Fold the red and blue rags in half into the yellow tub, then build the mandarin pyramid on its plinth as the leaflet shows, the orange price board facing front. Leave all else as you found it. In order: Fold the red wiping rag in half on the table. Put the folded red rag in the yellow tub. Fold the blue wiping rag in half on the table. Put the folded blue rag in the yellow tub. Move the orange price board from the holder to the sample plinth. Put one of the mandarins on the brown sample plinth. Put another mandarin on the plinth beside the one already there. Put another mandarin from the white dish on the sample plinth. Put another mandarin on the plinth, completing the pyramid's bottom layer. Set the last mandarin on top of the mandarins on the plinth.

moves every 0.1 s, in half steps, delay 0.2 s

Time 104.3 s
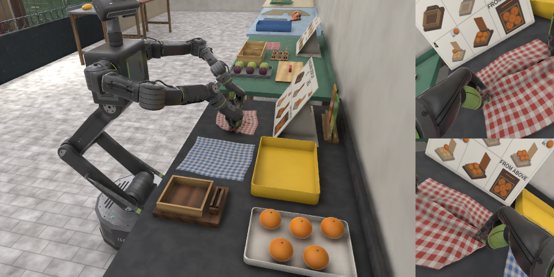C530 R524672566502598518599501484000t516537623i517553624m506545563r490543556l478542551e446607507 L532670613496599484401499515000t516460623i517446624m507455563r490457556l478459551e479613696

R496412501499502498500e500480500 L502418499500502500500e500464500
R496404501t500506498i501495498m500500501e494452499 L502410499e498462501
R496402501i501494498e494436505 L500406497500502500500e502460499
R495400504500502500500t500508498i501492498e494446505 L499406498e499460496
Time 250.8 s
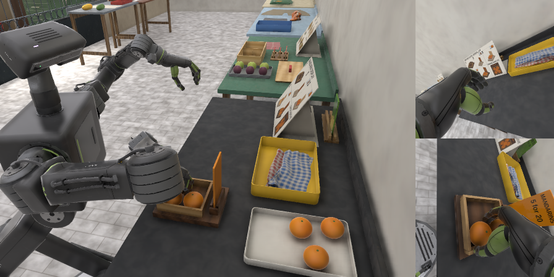C530 R468664439492598483579516559068t515505625i523588625m507588626r490541561l478540555e474585362 L478606532530595507408531478042t515482625i521425625m504425625r488425621l472422609e393603571

R501432494500502497500l501500502
R505422483500508497500
R513440459500520497500l500500502e469460458
R522468436500530497500e468478448
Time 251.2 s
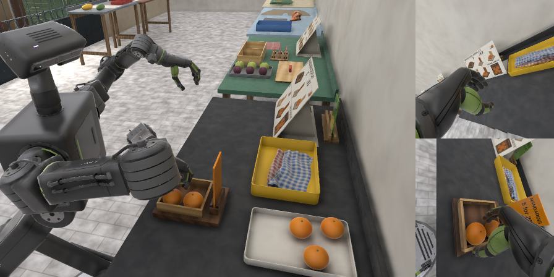C530 R468655439493598484579515559075t515502624i523592626m507592626r490540565l478540557e472580360 L479606532530595507408531478042t515482625i521425625m504425625r488425621l472422609e393603571

R529484425500536497500e471494441
R531488424500536497500l501499501e470500447
R530492426499536496500
R533492430499536496500
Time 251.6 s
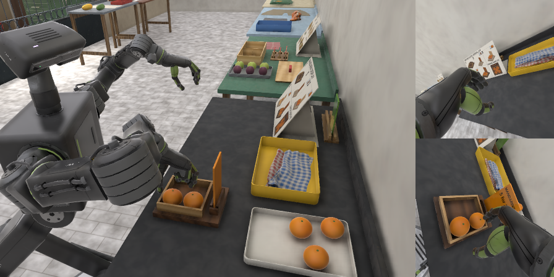C530 R473646427492599486590513541077t515501624i523593625m507593626r490540566l478540559e465575349 L478605532531595507408531478042t515482625i521425625m504425625r488425621l472422609e393603571

R547494441499536496500
R566496454499536496500
R585502472499536496500
R600506486499534496500e521504526
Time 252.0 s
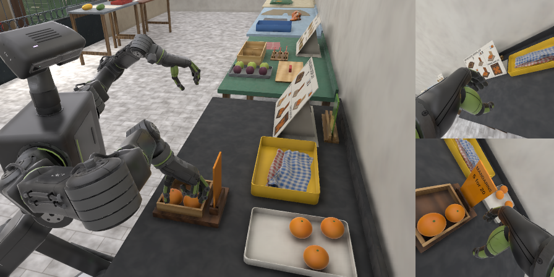C530 R481645412492599488598510515077t515501624i523593625m507593626r490540566l479539560e460576339 L478605532531595507408531478042t515482625i521425625m504425625r488425621l472422609e393603571

R606508497501532494500
R605508500499530493500
R605508500499530493500
R607506501501530494500
